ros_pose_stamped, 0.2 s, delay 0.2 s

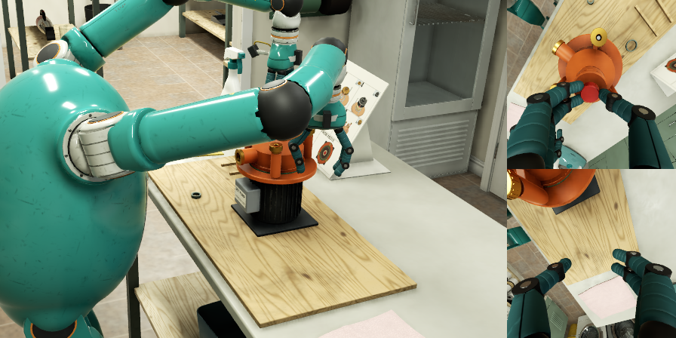R 461 -235 225, 0 0 -100, 93 -36 0, 59, tips 0 -39 145, 12 38 147, -12 37 147. L 462 -45 293, 0 0 -100, 79 61 0, 20, tips 0 18 145, 12 -19 146, -12 -18 146. Base. Camera -228 -1359 813, 39 82 -42, 91 -42 4
right_pose: {position: {x: 0.4610, y: -0.2345, z: 0.2249}, orientation: {x: 0.824, y: 0.566, z: -0.002, w: 0.002}}
right_gripper: {position: 0.0594}
right_thumb: {thumb_x: 0.0000, thumb_y: -0.0386, thumb_z: 0.1454}
right_index: {index_x: 0.0115, index_y: 0.0384, index_z: 0.1468}
right_middle: {middle_x: -0.0115, middle_y: 0.0374, middle_z: 0.1468}
left_pose: {position: {x: 0.4625, y: -0.0447, z: 0.2934}, orientation: {x: 0.440, y: 0.898, z: 0.002, w: 0.001}}
left_gripper: {position: 0.0196}
left_thumb: {thumb_x: 0.0000, thumb_y: 0.0181, thumb_z: 0.1448}
left_index: {index_x: 0.0115, index_y: -0.0190, index_z: 0.1458}
left_middle: {middle_x: -0.0115, middle_y: -0.0183, middle_z: 0.1460}
base: {forward: 0.0000, left: 0.0000, turn_left: 0.000}

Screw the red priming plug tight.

right_pose: {position: {x: 0.4613, y: -0.2348, z: 0.2247}, orientation: {x: 0.824, y: 0.566, z: -0.002, w: 0.002}}
right_gripper: {position: 0.0600}
right_thumb: {thumb_x: 0.0000, thumb_y: -0.0382, thumb_z: 0.1450}
right_index: {index_x: 0.0115, index_y: 0.0389, index_z: 0.1463}
right_middle: {middle_x: -0.0115, middle_y: 0.0378, middle_z: 0.1468}
left_pose: {position: {x: 0.4624, y: -0.0461, z: 0.2931}, orientation: {x: 0.747, y: 0.665, z: 0.001, w: 0.001}}
left_gripper: {position: 0.0024}
left_thumb: {thumb_x: 0.0000, thumb_y: -0.0129, thumb_z: 0.1278}
left_index: {index_x: 0.0115, index_y: 0.0060, index_z: 0.1348}
left_middle: {middle_x: -0.0115, middle_y: 0.0067, middle_z: 0.1350}
